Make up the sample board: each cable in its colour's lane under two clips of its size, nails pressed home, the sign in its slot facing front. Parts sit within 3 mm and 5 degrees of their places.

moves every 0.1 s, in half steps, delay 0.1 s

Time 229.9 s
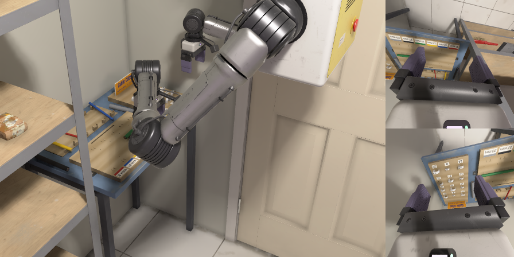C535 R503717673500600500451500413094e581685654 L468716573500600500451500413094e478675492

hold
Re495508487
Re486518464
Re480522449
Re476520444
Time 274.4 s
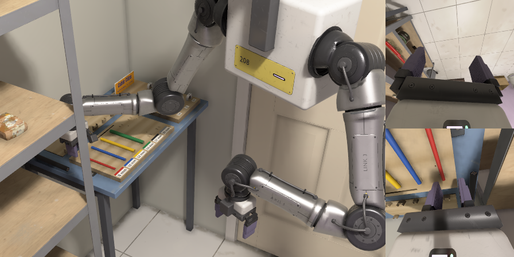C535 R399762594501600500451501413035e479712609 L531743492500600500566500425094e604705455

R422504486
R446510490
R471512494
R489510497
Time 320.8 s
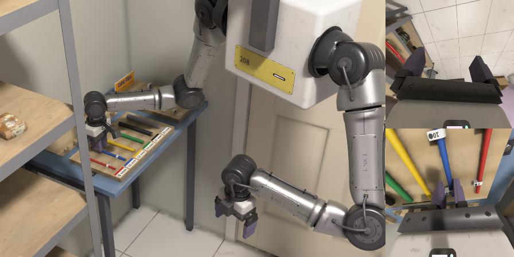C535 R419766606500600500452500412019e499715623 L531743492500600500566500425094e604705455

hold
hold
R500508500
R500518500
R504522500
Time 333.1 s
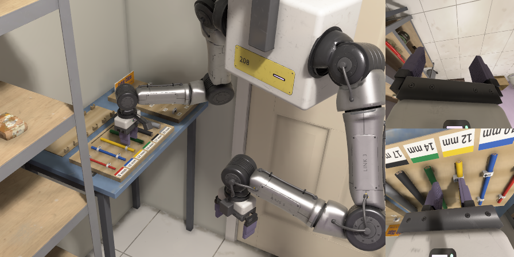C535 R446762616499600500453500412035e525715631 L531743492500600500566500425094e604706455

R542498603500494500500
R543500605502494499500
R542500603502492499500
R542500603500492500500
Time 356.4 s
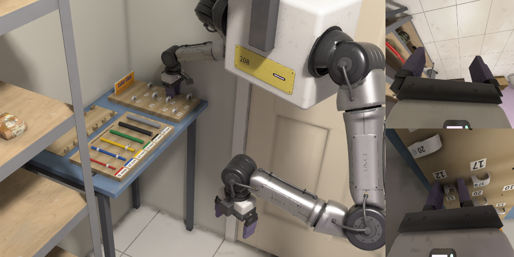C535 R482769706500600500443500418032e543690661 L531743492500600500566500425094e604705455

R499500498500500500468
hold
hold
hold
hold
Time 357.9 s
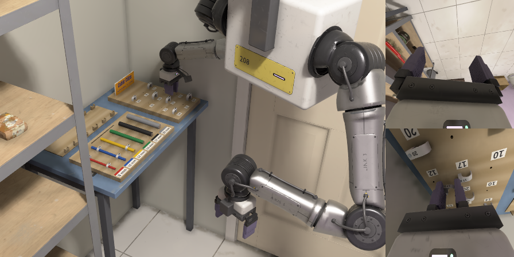C535 R480762698500600500443500418021e548689660 L531743492500600500566500425094e604705455

R469500395500498500500
R469500395498496501500
R470502394
R470502394500498500500
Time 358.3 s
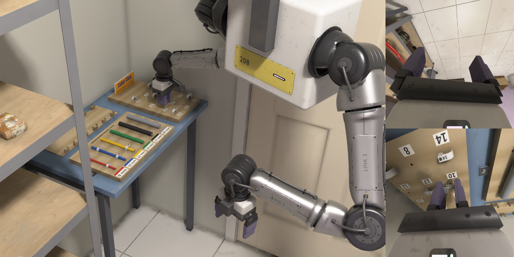C535 R474761676500600500445500417021e550694654 L531743492500600500566500425094e604706455

R470500394500498500500
R469500395500496500500
R470500397
R469500395499498498500
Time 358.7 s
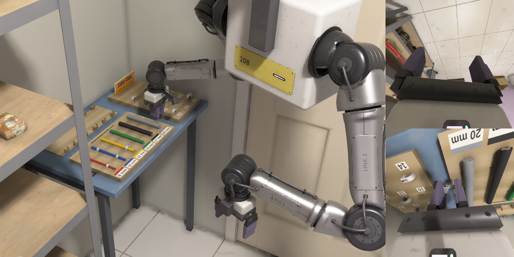C535 R467762654499600500447500415021e548701647 L531743492500600500566500425094e604706455

R470500394497498499500
R470500394498496501500
R470502394
R469502395500498500500
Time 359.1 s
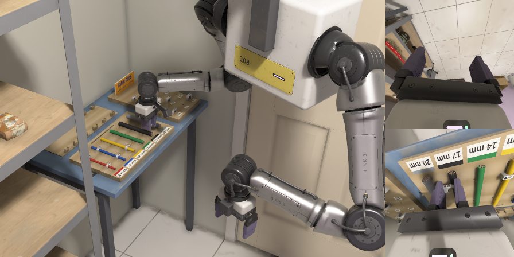C535 R461762631500600500448500414021e542708639 L531743492500600500566500425094e604706455

R469500395500498500500
R469498395500496500500
R471500396
R471502396500498500500
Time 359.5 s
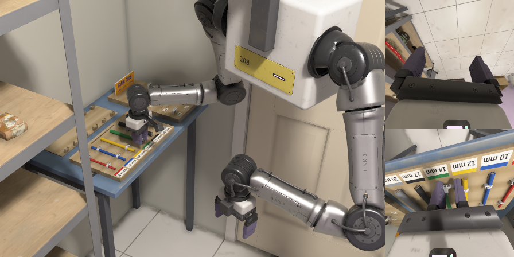C535 R454762609500600500450500413021e534715628 L531743492500600500566500425094e604706455

R472506401500498500500
R476518416
R482530438500498500500
R491534468
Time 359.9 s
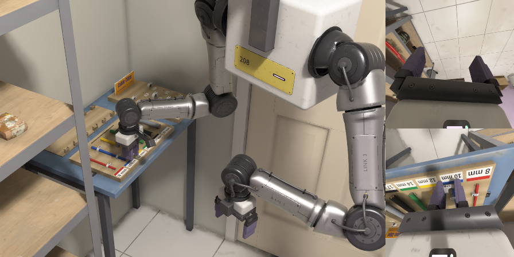C535 R449763588500600501451500413021e526719616 L531743492500600500566500425094e604706455

R497528490
R501516502
hold
hold
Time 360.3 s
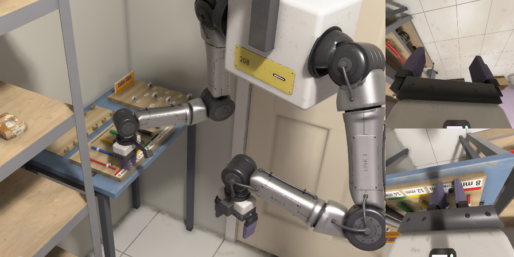C535 R447769584500600501452500412021e524720613 L531743492500600500566500425094e604706455

R500500500
R500500500500500500513
hold
hold
hold
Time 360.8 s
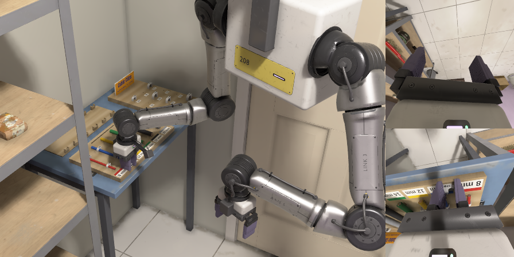C535 R447769584500600501452500412025e524720613 L531743492500600500566500425094e604706455

R498498501
R500488500
R502472499
R517460493
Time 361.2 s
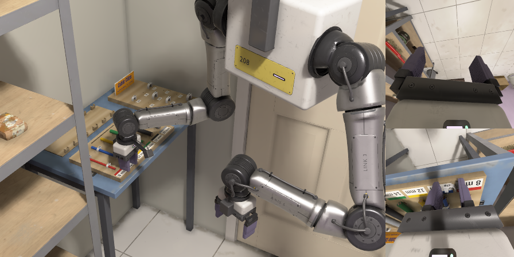C535 R447768584500600501452500412034e524720613 L531743492500600500566500425094e604706455

R530456484499500498503
R535470481
R529486483500500500500
R516498491
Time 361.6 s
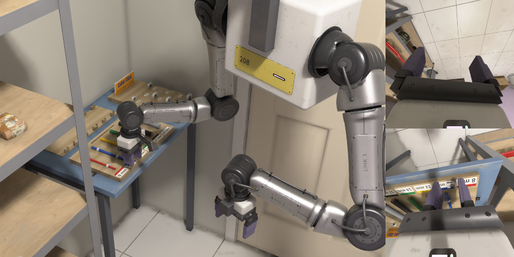C535 R452760582500600500452500412034e528720612 L532743492500600500566500425094e604706455

R505500497
hold
hold
hold
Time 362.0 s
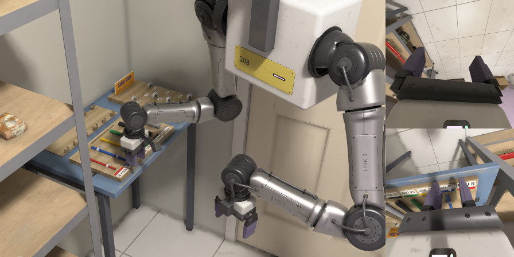C535 R454760580500600500452500412037e530720612 L531743492500600500566500425094e604706455

hold
R498502501507500512500
R498504501513500527500
R500504500517500532500
R499502503518500531500
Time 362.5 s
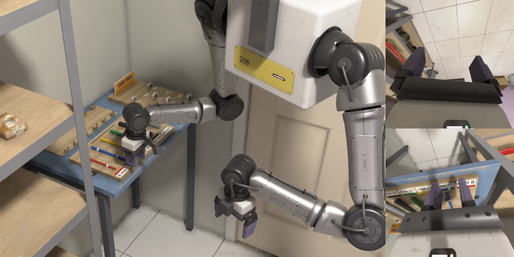C535 R454760581491599505452500412037e532719613 L531743492500600500566500425094e604706455

R497502502518500531500
R497502502517500532500
R498502501516500530500
R498500501516500530500
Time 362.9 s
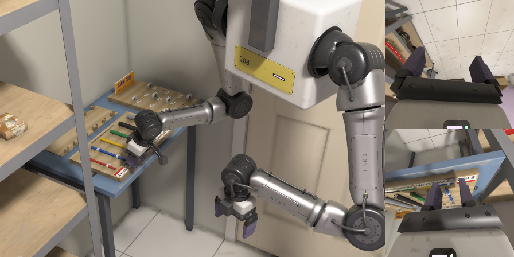C535 R454761581469593518452500413037e539718613 L531743492500600500566500425094e604706455

R497500499517500532500
R498500501518500531500
R498500501518498531500
R498498501517500532500e517494502
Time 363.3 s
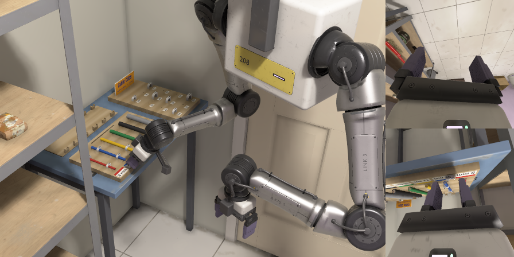C535 R453761581449581529452500413037e545716613 L531743492500600500566500425094e604706455

R500498500517500532500
R500498500518500531500
R500498500517500529500
R500498500516500530500
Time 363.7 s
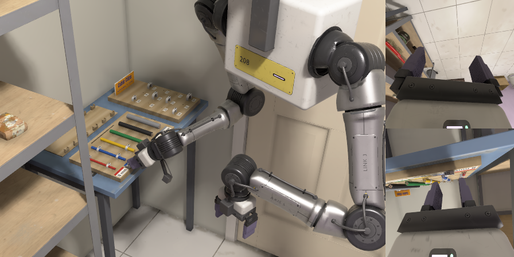C535 R453760581432563538452500412037e549715612 L531743492500600500566500425094e604706455

R500498500517500532500
R500498500518500531500
R501496497518500531500
R500496500517500532500
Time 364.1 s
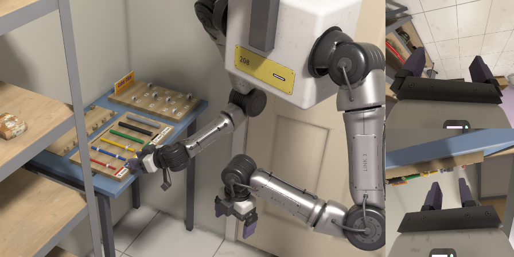C535 R453760581420541544452500412037e549715611 L531743492500600500566500425094e604706455

R502496499517500532500
R502498499518500531500
R502498499518500531500
R502498499514498529500
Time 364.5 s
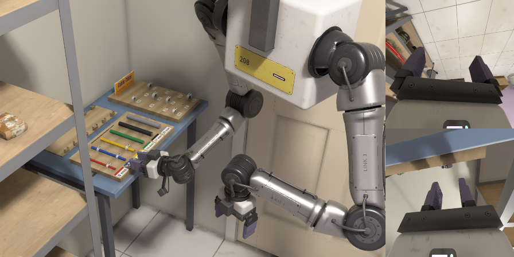C535 R453759581414515548452500413037e546716610 L531743492500600500566500425094e604706455

R498512501508498518500
R493528504504500507500
R487528505
R486518508
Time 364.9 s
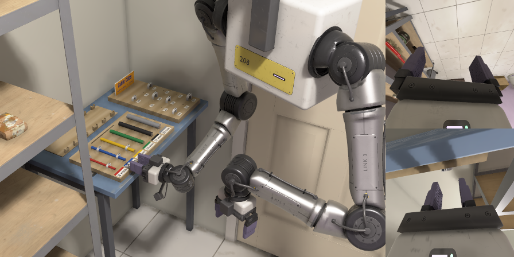C535 R453762581412499548452500412037e541718609 L532743492500600500566500425094e604706455

R491508505
hold
R500502500
hold
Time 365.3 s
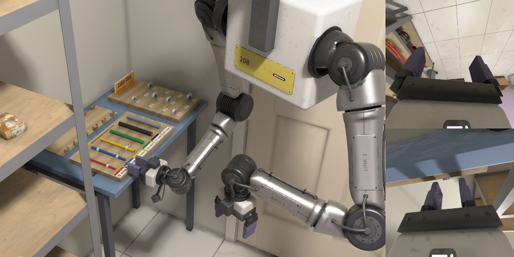C535 R451764582412499548452500412037e539719609 L531743492500600500566500425094e604706455

R499500503
R488500507
R477500511
R475498512
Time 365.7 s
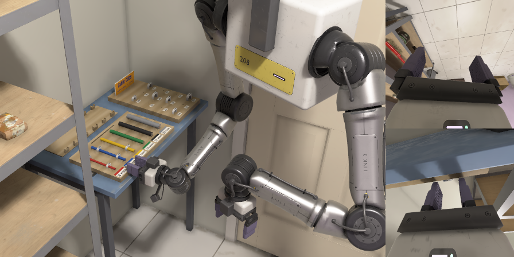C535 R450765583412500548452500412037e538719609 L532743492500600500566500425094e604706455

R481500511
R491500505
hold
hold
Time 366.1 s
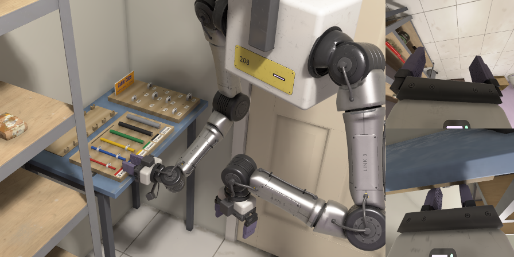C535 R446764585412500548452500412037e536719610 L531743492500600500566500425094e604706455

R500500500500500500463
hold
hold
hold
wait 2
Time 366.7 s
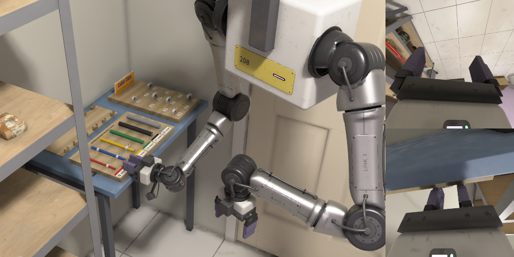C535 R446764585412500548452500412025e536719610 L531743492500600500566500425094e604706455

hold
hold
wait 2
R500490500
R500480500
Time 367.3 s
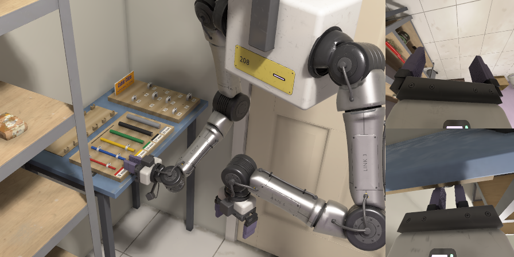C535 R446764585412500548452500412021e536719610 L531743492500600500566500425094e604706455

R500466500
R499462503499500498500
R492474514493500488500
R482490525488500475500
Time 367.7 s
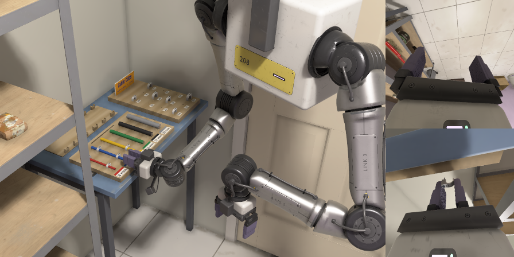C535 R446758585412502548452500412021e538718612 L531743492500600500566500425094e604706455

R479496531484500470500
R479498531482500469500
R479500531482500469500
R478500529483500468500
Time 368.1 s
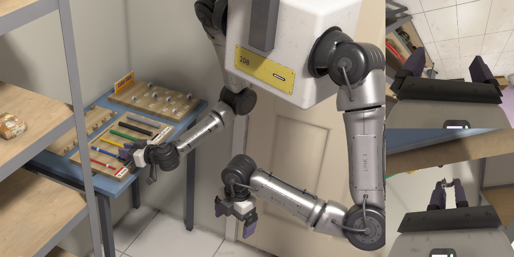C535 R442757592415526546452500412021e542716616 L531743492500600500566500425094e604706455

R478500529484500470500
R480500528483500471500
R481500530482500469500
R481500530483500468500
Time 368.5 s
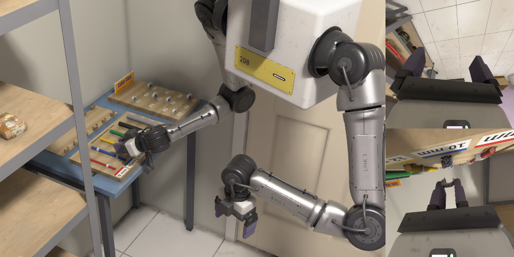C535 R437757598424550541452500412021e541716619 L531743492500600500566500425094e604706455

R481502530483500468500e463496536
R481502527483502468500e458496539
R481502527483500468500
R481504527482500469500
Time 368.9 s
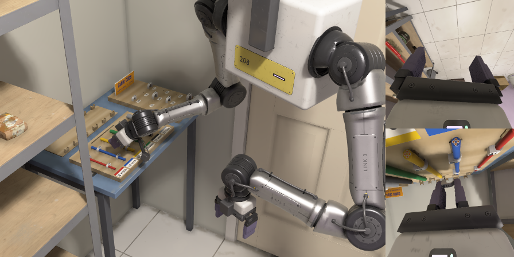C535 R433757604438571534452500412021e534715627 L531744492500600500566500425094e604706455

R482504529482500469500
R482502529483500468500
R481502527483500468500
R481504527482500469500
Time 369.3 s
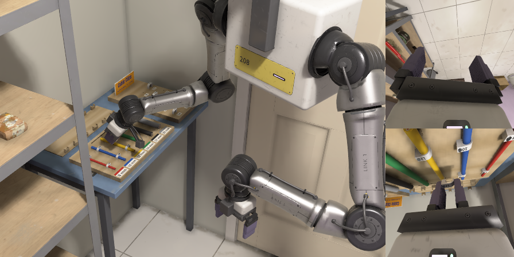C535 R429757610456587524452500412021e525714633 L531743492500600500566500425094e604706455

R483506526482502469500
R484504528483502468500
R483504526483500468500
R483504526483500468500
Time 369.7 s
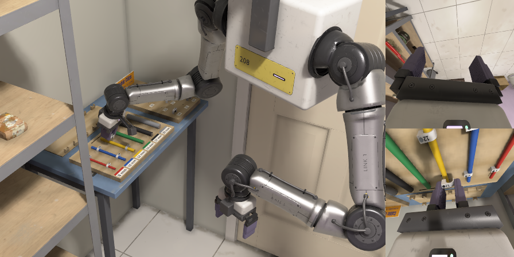C535 R425758616478597513452500412021e514712637 L531743492500600500566500425094e604706455

R484504528482500469500
R485504525484500472500
R491516517490500483500
R497528506
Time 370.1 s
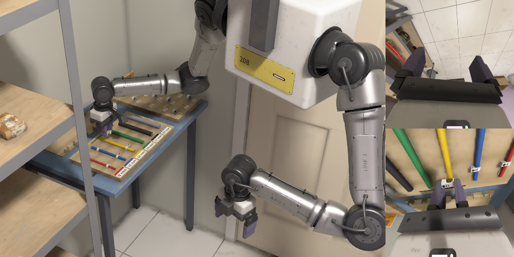C535 R422759621498600500452500412021e503710639 L531743492500600500566500425094e604706455

R502530499
R502522499
R500512500
hold
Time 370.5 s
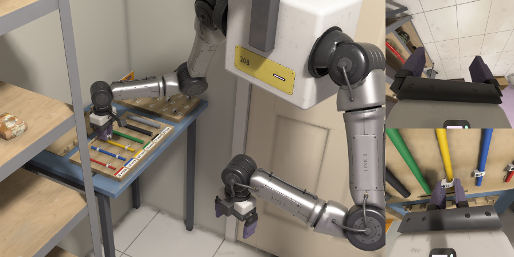C535 R422765622500600500452500412021e502710638 L531743492500600500566500425094e604706455

hold
hold
R498500501
R498502501
R498502501
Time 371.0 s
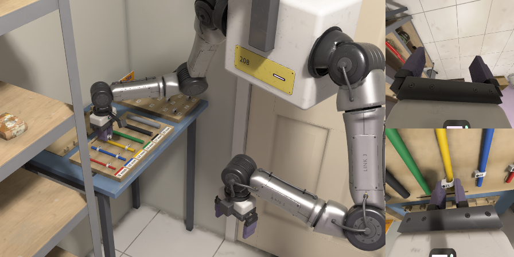C535 R422765622500600500452500412021e502710637 L531743492500600500566500425094e604706455

R500504500
R500506500
R500510500
hold
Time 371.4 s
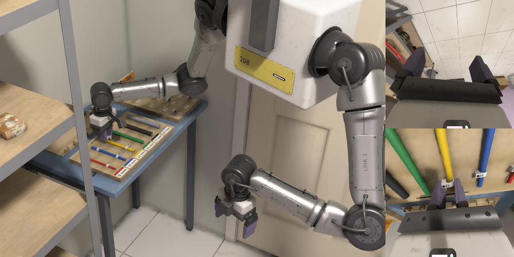C535 R422766622500600500452500412021e502710637 L531743492500600500566500425094e604706455

hold
R500502500
R500498500
R500496500
R499496498
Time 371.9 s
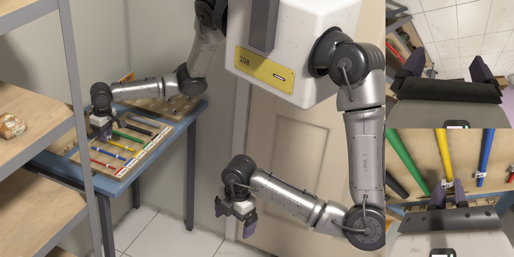C535 R422766622500600500452500412021e502710637 L531744492500600500566500425094e604706455

hold
hold
hold
R500506500
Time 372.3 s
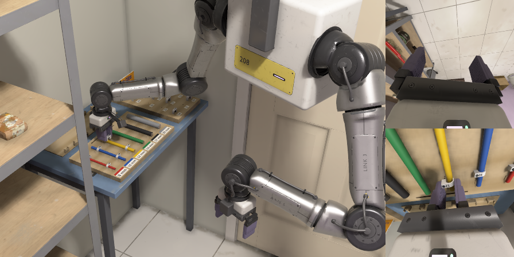C535 R422765621500600500452500412021e502710637 L531743492500600500566500425094e604706455

R500512500
R502510499
hold
hold
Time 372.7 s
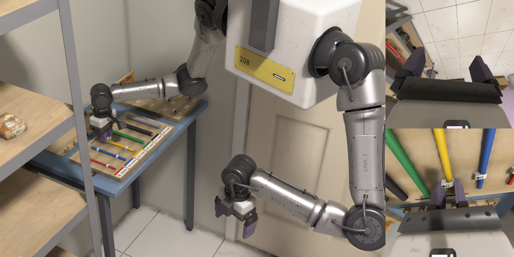C535 R422767621500600500452500412021e501710637 L531743492500600500566500425094e604706455

hold
R500504500
R500506500500500500515
hold
hold
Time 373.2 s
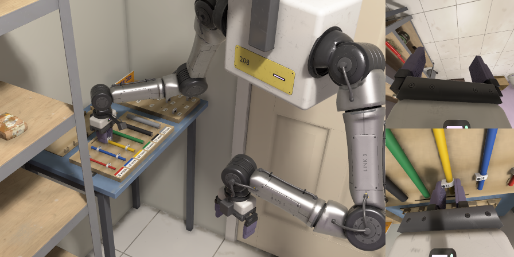C535 R422768621500600500452500412021e502711637 L531743492500600500566500425094e604706455

hold
hold
hold
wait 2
R517502493
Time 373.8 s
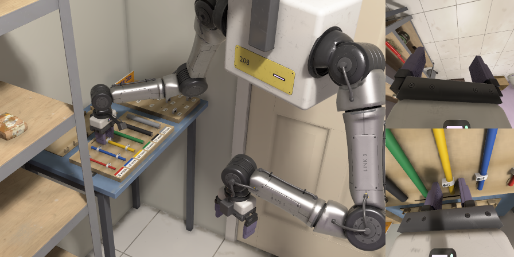C535 R422768621499600500452500412036e502711637 L531743492500600500566500425094e604706455

R530504484
R527506487
hold
hold
